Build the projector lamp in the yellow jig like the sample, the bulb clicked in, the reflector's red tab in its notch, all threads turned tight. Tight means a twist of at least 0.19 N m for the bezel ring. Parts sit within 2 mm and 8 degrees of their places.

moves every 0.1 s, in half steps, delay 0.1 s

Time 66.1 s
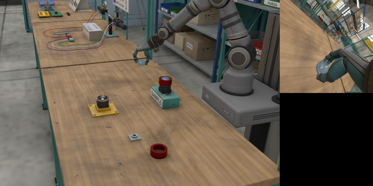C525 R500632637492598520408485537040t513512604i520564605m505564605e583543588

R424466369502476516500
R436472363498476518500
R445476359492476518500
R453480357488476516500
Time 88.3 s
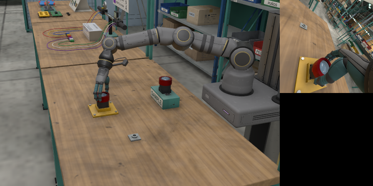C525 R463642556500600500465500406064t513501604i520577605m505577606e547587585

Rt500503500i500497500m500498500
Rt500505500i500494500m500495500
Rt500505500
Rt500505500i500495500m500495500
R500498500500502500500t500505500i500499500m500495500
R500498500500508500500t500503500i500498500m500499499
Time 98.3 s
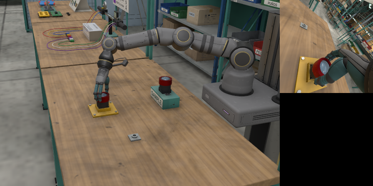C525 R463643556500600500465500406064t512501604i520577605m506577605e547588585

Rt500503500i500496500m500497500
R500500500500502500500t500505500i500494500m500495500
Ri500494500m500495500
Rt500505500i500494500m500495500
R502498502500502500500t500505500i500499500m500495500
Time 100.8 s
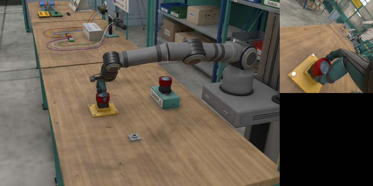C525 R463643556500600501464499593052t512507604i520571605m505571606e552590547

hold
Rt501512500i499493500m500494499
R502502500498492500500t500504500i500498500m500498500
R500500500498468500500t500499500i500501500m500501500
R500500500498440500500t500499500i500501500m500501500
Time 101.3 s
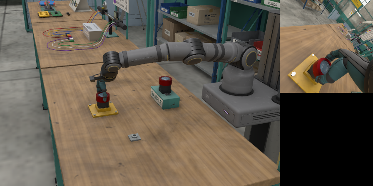C525 R463643556500600500463500593053t513506604i520571605m505572606e552590547

R502498500500414498500t499498500i500502500m500502500
R504498500500390500500t499498500i500502500m500502500
R504500500500372500500t499495500i500505500m500505500
R504502500500358500500t500497500m500504500
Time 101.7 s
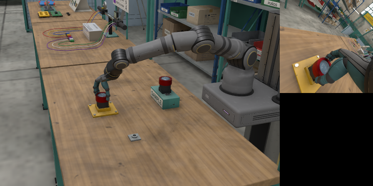C525 R463643556501600499420501560059t512503604i520575605m505575606e560572545

R504502500500354500500m500502500
R502498500500352502500
R498492498498354504500i500499500
R496486498496354504500i500499500m501500499
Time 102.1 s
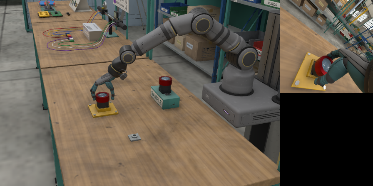C525 R464645556503600501401503486064t512501604i520578605m505578606e558562568

R494482500496354504500m501499499
R492482506494364504500
R492486508494376502500
R496494510494394502500
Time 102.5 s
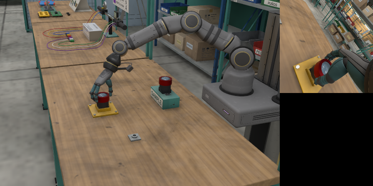C525 R463643555500600502437502423063t512501604i520577605m506577605e552575587

R500500508496426500500
R502502506498458500500
hold
R502500502
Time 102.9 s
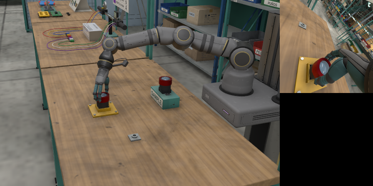C525 R463643556500600500464500407063t512501604i520577605m506577605e548587586

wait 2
Rt500503500i500497500m500497500
Rt500505500i500495500m500495500
R500498502500502500500t500505500i500495500m500495500
Rt500505500i500495500m500495500
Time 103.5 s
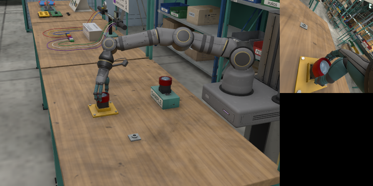C525 R463643556500600500465500406057t512504604i520574605m506574605e547588585

Rt500505500i500495500m500500501
R500500500500506500500t500503500i500499500m500499500
R500500500500532500500t501509500i499496500m500495500
R500500498500564500500t501515499i499493500m499491499
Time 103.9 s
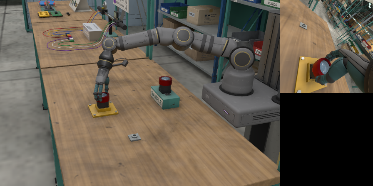C525 R463643556500600500463500407054t513506604i520572605m506573605e548586586

R502500500500592500500t501517499i499492500
R504502500500616500500t501518498i499491499m500491498
R504506500500632500500
R504506502500640500500t501518498
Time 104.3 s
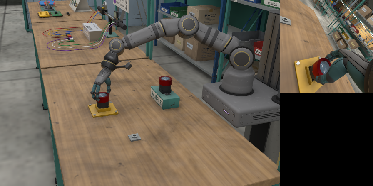C525 R463643555501600501430501428052t512507604i520571605m505572605e553573588

R504506502500644500500t502518498
R502504504500644500500
R500502504500646502500t504515499i499490500m499489499
R500500502502648502500
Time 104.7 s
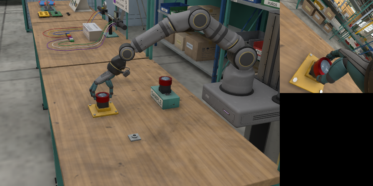C525 R463643556502600499400502505052t512509604i521573605m506574604e560563559

R500498500504646502500
R500498498506634502500t498515499i498489500
R500500496506620500500
R502500496504600500500t497518498i499491500m500492499
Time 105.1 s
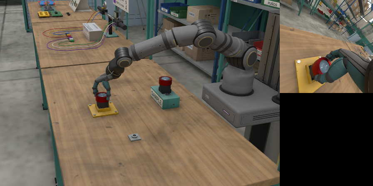C525 R463643556500600498431501573052t515507605i520571605m505571605e558578544

R504502496504570500500
R504502498502538500500
hold
hold
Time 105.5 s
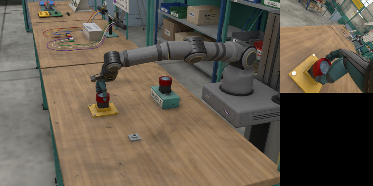C525 R463643556499600500462500592052t512507604i520571606m505572605e553588547

hold
hold
Rt501512499i499494499m500493499
R502502500500494498500t500504500i500498500m500498500
R502500500500468498500t500499500i500501500m500501500
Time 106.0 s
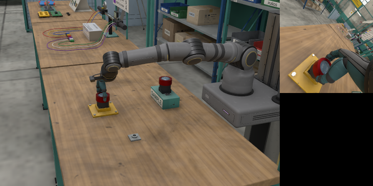C525 R463643556500600500463500593052t512507604i520572605m506572605e552589547

R502500500500438500500t500499500i500501500m500501500
R502498500500410500500t499498500i500502500m500502500
R504498500500386500500t499498500i500502500m500503500
R504500502500370500500t499496500i500504500m500504500
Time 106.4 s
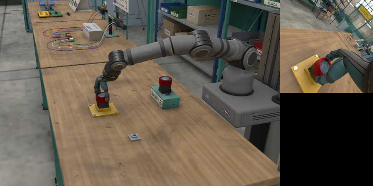C525 R463643556501600500431501572057t512504604i521574605m505575605e559576543

R504502502500358500500
R504502500498354500500t500498500m500501500
R502498498498352502500t501499500
R498490498498354504500
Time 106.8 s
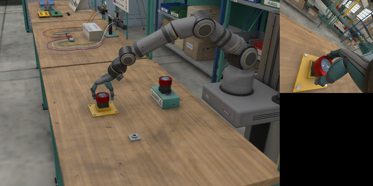C525 R464645556503600500400503504064t512501604i521578605m505578605e559563562

R494484498498354506500i499499500
R492482502496354506500
R492482506494364504500
R492488510494378502500
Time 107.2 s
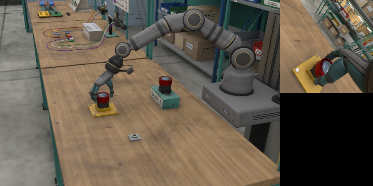C525 R464643555501600502426502433063t512501605i520577605m505577605e554571586

R496494510494396500500
R500500508496430500500
hold
hold
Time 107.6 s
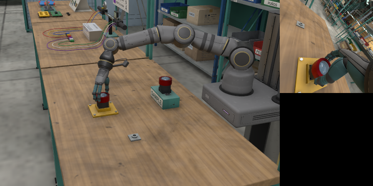C525 R463643555500600500461500408063t512501605i520577605m505577605e548585586

hold
R500500500500498500500
hold
hold
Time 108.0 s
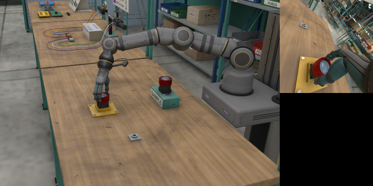C525 R463643556500600500465500406063t512501605i520577605m505577605e547588586

R500498502
Rt500503500i500496500m500497500
Rt500505500i500495500m500495500
R500498500500502500500i500495500m500495500
Rt500505500i500499500m500495500
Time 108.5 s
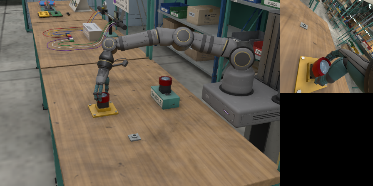C525 R463643556500600500465500406057t513504605i520574605m505574605e547588586

Rt500505500m500501500
Rt500503500i500498500m500499500
R500500500500508500500t501509500i500494500m500495499
R500500498500536500500t501515499i500491500m500491499
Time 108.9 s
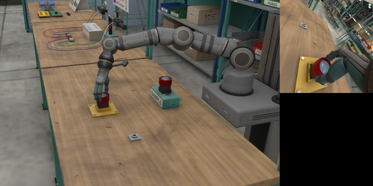C525 R463643556500600500464500407055t513506604i520573605m505574605e547587586

R500500498500566500500t501516499i500491500m500491499
R502500500500596500500t501518499i499491500m500491499
R504504500500618498500
R504506502500634498500t502519498
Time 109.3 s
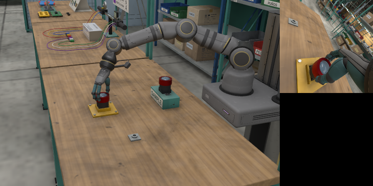C525 R463643555500600501435501424052t512506605i520571605m506571605e553572588

R504506502500640500500t503518498
R504506502500644500500
R502504502500644502500
R500502502500648502500
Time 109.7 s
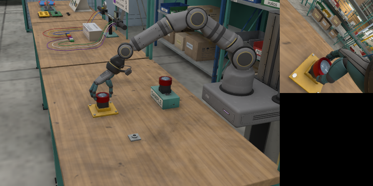C525 R463643556502600500401502488052t511509604i520573605m506574605e559562566

R500500500502648502500t503514499i499488499m499488499
R500498498504646502500
R498498496506632502500
R500498496506618500500t498516499i498490500m500491499
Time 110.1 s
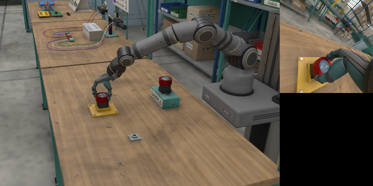C525 R463643556501600498416502554052t515508605i521572605m505572605e560570547

R502500496504598500500
R504500496502566500500t499518498i499492500m500493499
hold
hold
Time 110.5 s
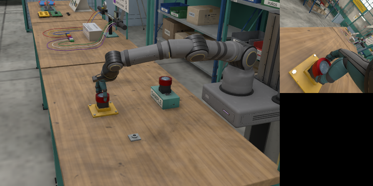C525 R463643556500600500461500592052t512507605i520571606m505572605e553589547

hold
R502502500
hold
Rt501511499i499494499m500494499
Rt500503500i500499500m500499500
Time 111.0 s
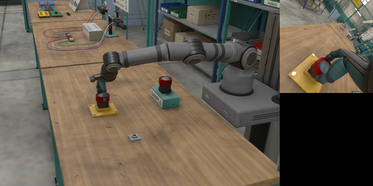C525 R463643556500600500464500593052t513508605i520572606m505572605e552589547

R500500500500490500500t500499500i500501500m500501500
R500500500500464500500t500498500i500501500m500501500
R500498500500434500500t500498500i500501500m500502500
R502498500500408500500t500498500i500502500m500502500
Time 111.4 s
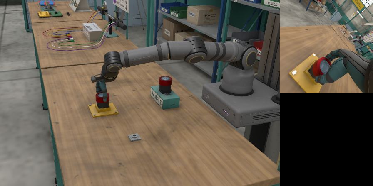C525 R463643556500600500451500587056t513505604i520574605m505574605e555584544

R504498502500386500500t499496500i500504500m500503500
R504500502500370500500i500503500
R504502502500358500500t500497500i500501500
R502502500500354500500t500499500
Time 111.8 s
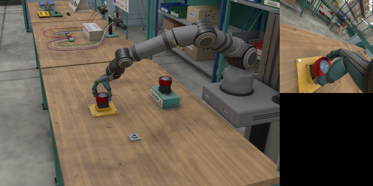C525 R464644556502600499409502540063t512502605i520577605m505577605e561567549

R500498500500354502500
R498490500498354504500
R496484500496354504500
R492482502494356504500
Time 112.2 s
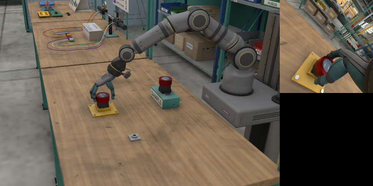C525 R464645555503600502404503473064t513501605i520577605m505578605e558563570

R492482506494366504500
R492488510494380502500
R496496510494400502500
R500500508496432500500
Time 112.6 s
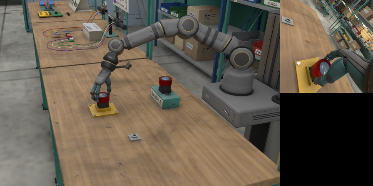C525 R463642555500600501450501413063t513501605i520577605m505577605e550581587

hold
hold
R502500502
hold
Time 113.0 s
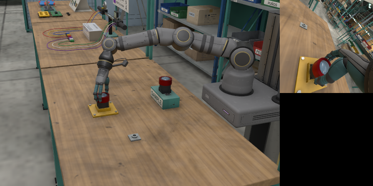C525 R463643556500600500465500406063t513501605i520577605m505577605e547588585

hold
Rt500504500i500496500m500496500
Rt500505500i500495500m500495500
Rm500495500
R500500500500502500500t500504500i500495500m500495500
Rt500504500i499500500m500500499
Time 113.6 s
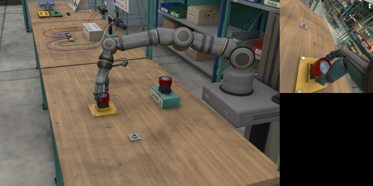C525 R463643556500600500465500406055t513505605i520572605m505573605e547588585

R500500502500508500500i499499500m500498500
R500498500500532500500t500510500i499496500m500495499
R500500500500562500500t501516499i499491500m500491499
R502500500500592500500t501516499
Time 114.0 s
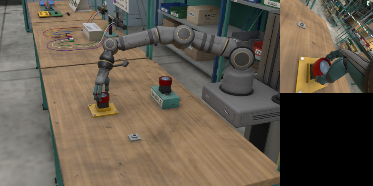C525 R463643556500600500453500412053t512507605i520571605m505572605e549582588

R502504500500616500500t501518498i500491499m500491499
R504506500502632500500
R504506502500640500500
R504506502500644500500t503517499i499492500
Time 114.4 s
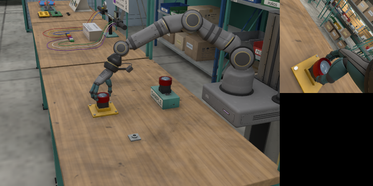C525 R463643555501600501413501450051t511507604i521571605m506572605e554569585

R502504504500646500500
R500502502500646500500
R500500500502648502500
R500498498504646502500
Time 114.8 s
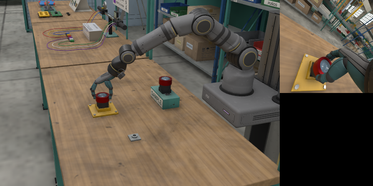C525 R463643556502600498406502534052t514509605i521573605m506573605e560566553

R500498498506634502500
R500500498506620500500
R502500496506600500500
R502502498504568500500
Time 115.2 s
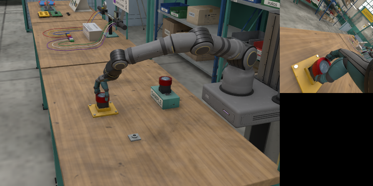C525 R463643556500600499449501586052t514507605i521571606m506572605e556583544

R504502498502538500500
hold
hold
hold
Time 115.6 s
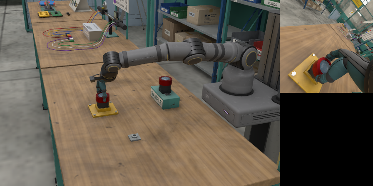C525 R463643556500600500464500593052t513507605i521571606m506572605e552590547

hold
Rt500512499i499494500m500494499
R502502500500494500500t500503500i500498500m500498500
R500500500500468500500t500499500i500501500m500501500
R500500500500440500500t500499500i500501500m500501500
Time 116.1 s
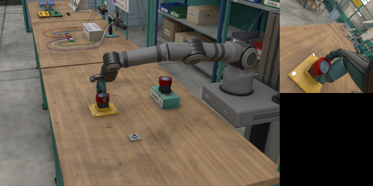C525 R463643556500600500463500593053t514507605i521572606m506573605e552589547

R502498500500414500500t500498500i500502500m500502500
R504500500500390500500t499498500i500502500m500503500
R504500502500372500500t499497500i500503500m500504500
R504502500500358500500i500503500
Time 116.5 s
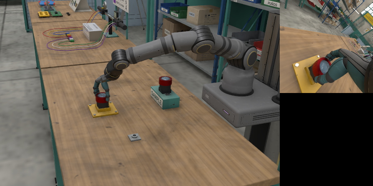C525 R463643556501600499420501560059t514504605i521575606m506576605e560572545

R504502500500354500500
R502498498500354502500i499501500
R498492498498354504500
R496486498498354504500m500499500
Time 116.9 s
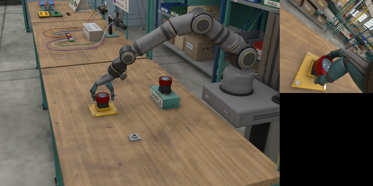C525 R464645555503600501401503487064t513502605i520578605m505579605e558562568

R492482502496354504500
R492482506494364504500
R492486510494378502500
R496492510494394502500
